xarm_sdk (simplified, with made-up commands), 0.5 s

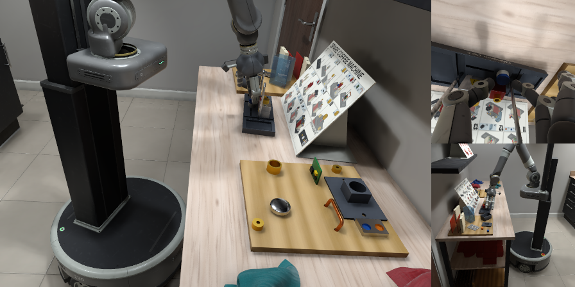R 463 261 864, 20 15 -97, -45 89 4, 35, tips 0 -30 176, 30 113 166, 0 28 178, -30 113 166. Base. Camera 642 -781 1329, -24 80 -55, 94 34 8
arm.set_servo_cartesian([463.2, 260.6, 864.0, 177.7, 14.3, -153.6])
arm.set_gripper_position(194)
arm.move_thumb(0.0, -30.2, 176.0)
arm.move_index(30.3, 113.3, 166.1)
arm.move_middle(0.0, 27.9, 177.8)
arm.move_ring(-30.3, 113.3, 166.0)
base.move(0.0, 0.0, 0.0)

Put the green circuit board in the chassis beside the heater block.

arm.set_servo_cartesian([463.0, 260.9, 875.4, 177.7, 14.2, -153.7])
arm.set_gripper_position(210)
arm.move_thumb(0.0, -31.2, 176.0)
arm.move_index(30.3, 124.3, 157.1)
arm.move_middle(0.0, 29.8, 178.7)
arm.move_ring(-30.3, 124.3, 157.0)
